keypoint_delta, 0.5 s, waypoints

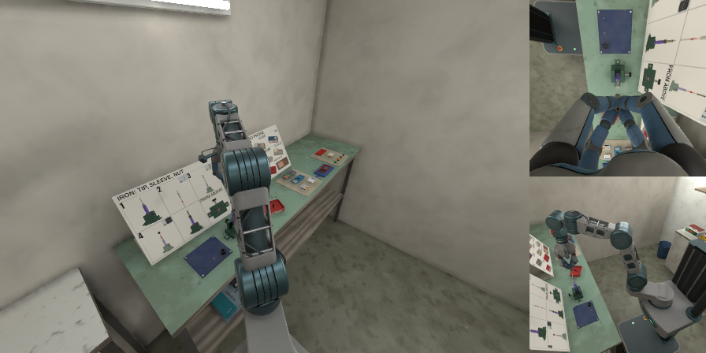R -135 447 638, 0 100 0, -8 0 100, 6, tips 0 -12 158, 13 0 158, 0 13 158, -14 0 157. Base. Camera 733, 0 56 83, 100 0 0

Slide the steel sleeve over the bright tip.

R499536498499500506500500493t500502499i498500499m500496499r501500499 B500500500
